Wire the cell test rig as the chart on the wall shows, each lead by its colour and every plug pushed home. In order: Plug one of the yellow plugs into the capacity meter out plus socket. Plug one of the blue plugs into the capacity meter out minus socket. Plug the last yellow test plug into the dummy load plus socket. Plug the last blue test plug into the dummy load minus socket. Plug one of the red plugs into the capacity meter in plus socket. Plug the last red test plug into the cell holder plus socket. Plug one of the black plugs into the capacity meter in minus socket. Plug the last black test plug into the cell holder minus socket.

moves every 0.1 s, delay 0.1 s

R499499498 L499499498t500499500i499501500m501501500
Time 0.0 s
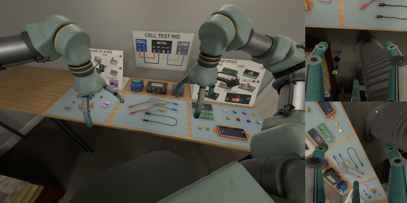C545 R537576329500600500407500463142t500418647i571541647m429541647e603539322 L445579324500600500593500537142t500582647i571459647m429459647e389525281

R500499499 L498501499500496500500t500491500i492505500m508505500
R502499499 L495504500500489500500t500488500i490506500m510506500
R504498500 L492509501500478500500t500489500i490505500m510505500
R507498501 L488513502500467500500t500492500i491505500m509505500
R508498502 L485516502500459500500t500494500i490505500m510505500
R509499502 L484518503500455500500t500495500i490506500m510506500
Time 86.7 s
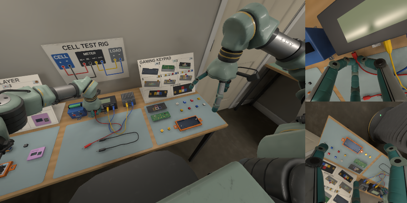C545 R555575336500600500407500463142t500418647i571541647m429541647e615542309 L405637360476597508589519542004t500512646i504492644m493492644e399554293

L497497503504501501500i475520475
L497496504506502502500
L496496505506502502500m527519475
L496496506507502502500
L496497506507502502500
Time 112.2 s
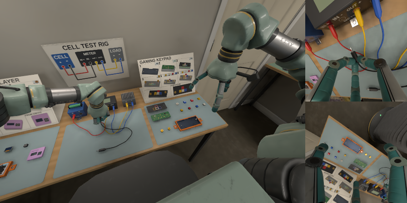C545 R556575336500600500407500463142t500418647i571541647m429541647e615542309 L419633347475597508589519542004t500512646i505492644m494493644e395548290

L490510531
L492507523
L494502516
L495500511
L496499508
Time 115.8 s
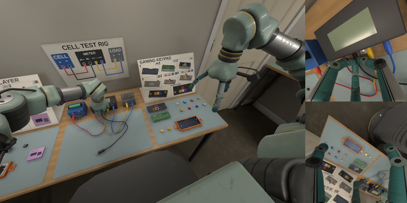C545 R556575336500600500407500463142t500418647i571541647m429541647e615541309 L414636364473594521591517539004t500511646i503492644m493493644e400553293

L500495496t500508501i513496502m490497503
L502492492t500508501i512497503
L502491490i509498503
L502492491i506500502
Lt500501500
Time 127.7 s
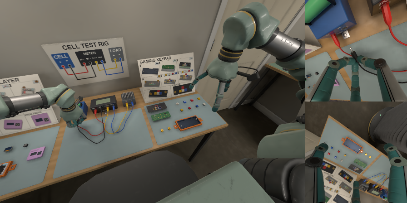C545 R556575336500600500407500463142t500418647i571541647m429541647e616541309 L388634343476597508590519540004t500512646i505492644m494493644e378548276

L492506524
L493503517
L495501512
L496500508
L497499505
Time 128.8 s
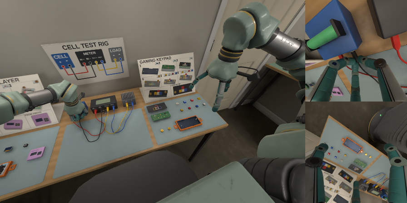C545 R556575336500600500407500463142t500418647i571541647m429541647e615541309 L384637353476597508590519539004t500512646i505492644m494493644e385553284

L499496502503502501500t500473482i475520476m526518476
L498495503504502501500
L498495505505502502500
L497495505505502501500
L497496505505503502500
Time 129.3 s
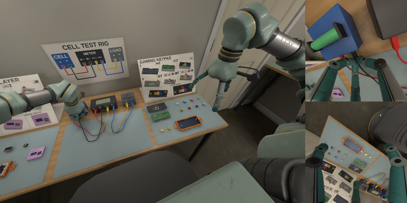C545 R556575336500600500407500463142t500418647i571541647m429541647e615541309 L384636354475596512590519538003t500511646i504492644m494493644e385553283

L497497506505502501500
L497497507506502502500
L496497508506501502500i476520476m527519475
L496497508506501502500
hold
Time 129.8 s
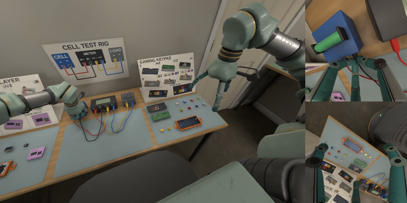C545 R556575336500600500407500463142t500418647i571541647m429541647e615541310 L383636356474595518591518537003t500511646i503492644m493493644e383553282

hold
hold
hold
L498497501
L500497497
L500497496
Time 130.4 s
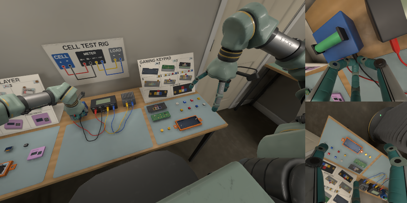C545 R555575337500600500407500463142t500418647i571541647m429541647e615541310 L383636356473594520591518537003t500511646i503492644m493493644e383553282

hold
hold
hold
hold
hold
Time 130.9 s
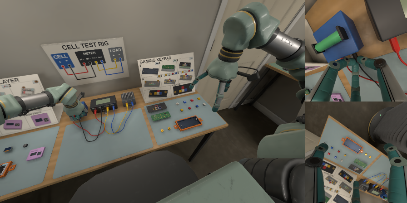C545 R556575336500600500407500463142t500418647i571541647m429541647e616541309 L384636355473594521591518537003t500511646i503492644m493494644e382552280

Lt500476485i478517479m525517479
L499496499t500488493i490510491m512510491
L500496497t500503499i506500500m496500500
L500495496t500508501i513496503m490497503
L502492492t500508501i512497503m490496502
L502491490i509498502
L502492491t500502500i507500501
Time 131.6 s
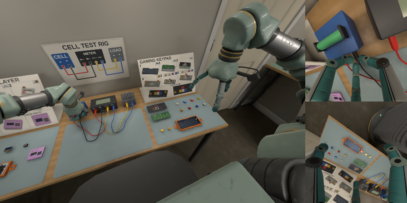C545 R556575336500600500407500463142t500418647i571541647m429541647e616541309 L384635355473594521591518537017t500518646i512490646m486492646e381552280

Li503500500
Li501500500
hold
hold
L501490493t500507500i505496500m494497500
L503480485499500499500
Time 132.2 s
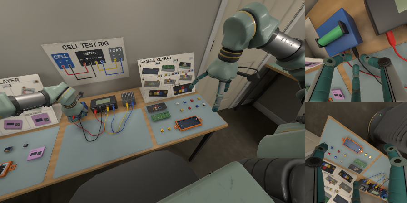C545 R556575336500600500407500463142t500418647i571541647m429541647e616541309 L384633353473594521591518537024t500520646i518490646m483490646e380550278

L505467472497500496500i505497500
L506459460494500492500
L507458449491500488500
L506461441489500486500
L506468436489500485500
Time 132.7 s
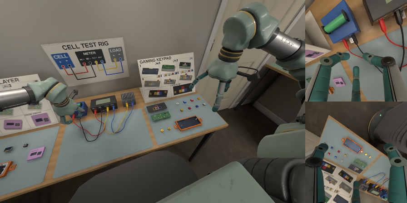C545 R556575336500600500407500463142t500418647i571541647m429541647e616541309 L386622342479596517592514536037t500527646i523487646m477487646e374541271

L505474435489500486500
L505481440490500488500
L504486448492500490500
L503490461494500493500
L502494472496500495500
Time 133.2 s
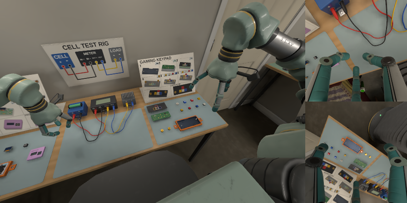C545 R556575336500600500407500463142t500418647i571541647m429541647e616541309 L389612319496600504594503535037t500527646i523487646m477487647e364535254

L501496483
hold
hold
hold
hold
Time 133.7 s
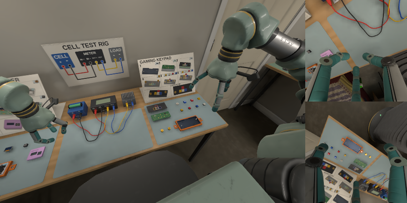C545 R556575336500600500407500463142t500418647i571541647m429541647e616541309 L390611312500600500594500535037t500527646i523487646m477487647e361535249

hold
hold
hold
hold
hold
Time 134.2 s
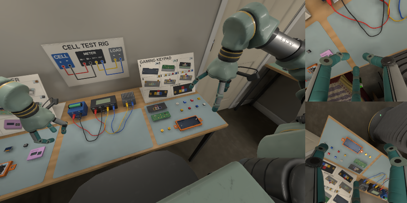C545 R556575336500600500407500463142t500418647i571541647m429541647e616541309 L390611312500600500594500535037t500527646i523487646m477487647e361535249

hold
hold
hold
hold
hold
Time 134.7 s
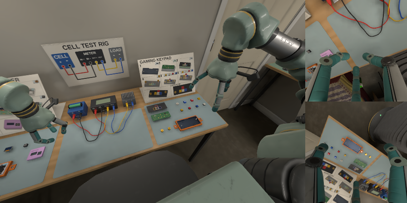C545 R556575336500600500407500463142t500418647i571541647m429541647e616541309 L390611312500600500594500535037t500527646i523487646m477487647e361535249

done
